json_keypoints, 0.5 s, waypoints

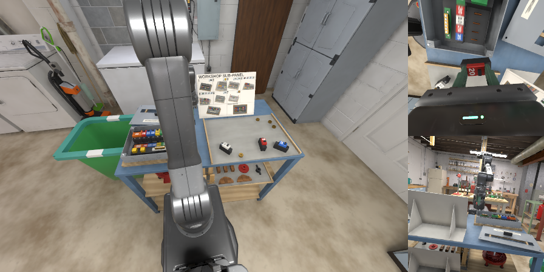R 520 -51 181, 0 -1 -100, 98 19 -1, 39. Camera -91 -14 667, 66 -12 -74, -18 -98 0
{"arm": {"points": [521.0, -50.1, 300.6, 491.3, -56.8, 180.8, 549.5, -45.4, 180.5]}}

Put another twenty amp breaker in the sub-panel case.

{"arm": {"points": [512.5, 72.9, 288.4, 501.2, 73.0, 168.4, 522.4, 72.0, 168.3]}}
